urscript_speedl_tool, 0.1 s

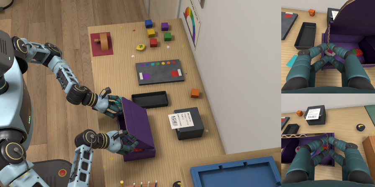R 2 1362 753, 79 56 26, 23 12 -97, 0, tips 19 -7 130, 19 6 130, -19 7 130, -19 -6 130. L -49 1387 937, 85 53 3, 12 -12 -99, 0, tips 19 5 130, 19 -8 130, -19 -4 130, -19 6 130. Base. Camera 1492, 2 80 59, 100 -2 0

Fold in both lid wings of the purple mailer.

speedl(in_tool([-0.005, -0.006, -0.014, 0.00, 0.00, 0.00]), a=5) # right
rq_move(255) # right
set_thumb([0.000, -0.080, 0.031]) # right
set_index([0.000, 0.110, 0.050]) # right
set_middle([0.000, 0.110, 0.050]) # right
set_ring([0.000, -0.120, 0.050]) # right
speedl(in_tool([0.000, 0.000, 0.000, 0.00, 0.00, 0.00]), a=5) # left
rq_move(255) # left
set_thumb([0.000, 0.000, 0.000]) # left
set_index([0.000, 0.000, 0.000]) # left
set_middle([0.000, 0.000, 0.000]) # left
set_ring([0.000, 0.000, 0.000]) # left
set_base([0.000, 0.000, 0.00])
